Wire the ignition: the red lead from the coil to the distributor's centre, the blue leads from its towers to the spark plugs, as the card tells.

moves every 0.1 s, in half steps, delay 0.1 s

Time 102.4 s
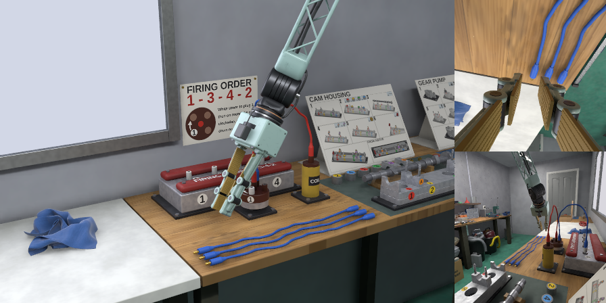C517 R494637572452582469555501417028e591465582

R498520428485500519500
R498524428486498518500
R496528435488498517500
R496532445489498516500
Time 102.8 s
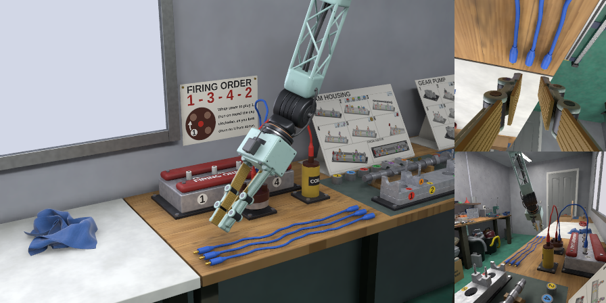C517 R493641558443573462555500417028e586469578

R495528464493498510500
R498522481
R500512493497500502500
R500508497
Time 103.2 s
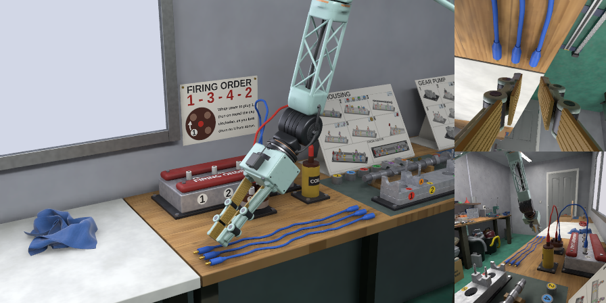C517 R492646551438568460556501417028e581477576

hold
hold
hold
R498516497499500498500
R492534493
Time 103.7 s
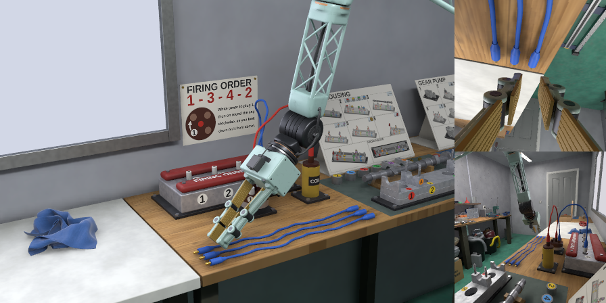C517 R492647551438567459555500417028e580478577

R488546491
R490546490
R492534493502500499500
R495522496
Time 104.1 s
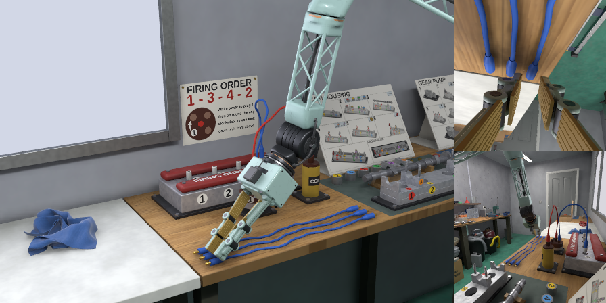C517 R490655549439567459556499417028e575485576

R499508498
hold
hold
R500500500500500500472
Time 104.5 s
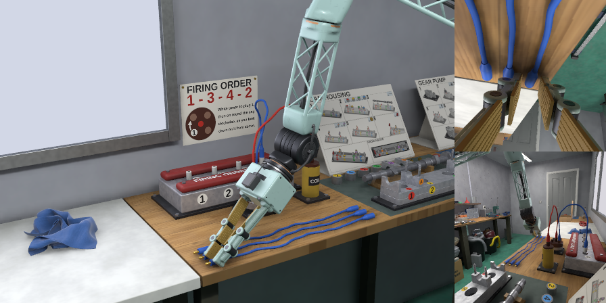C517 R490658548439568459556500417028e574488576

hold
hold
hold
hold
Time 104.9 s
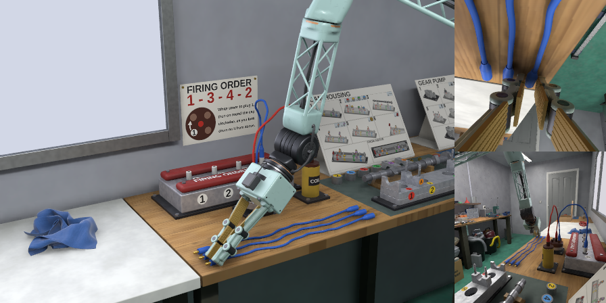C517 R490658548439568459556500417015e574488576

hold
hold
hold
R500478503
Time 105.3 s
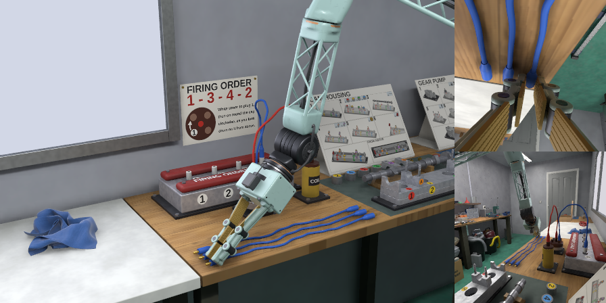C517 R490658548439568459556500417014e574488576

R500454507503498498500
R501440522507494490500
R499440536509490483500
R501450544511488482500
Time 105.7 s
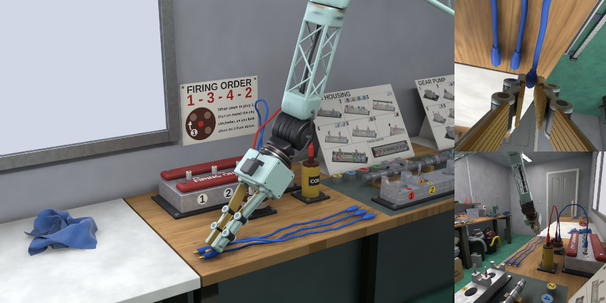C517 R490649551443571460557500418014e578480576

R502462546512490483500
R500472543514492485500
R501476542514492485500
R504478542515492484500
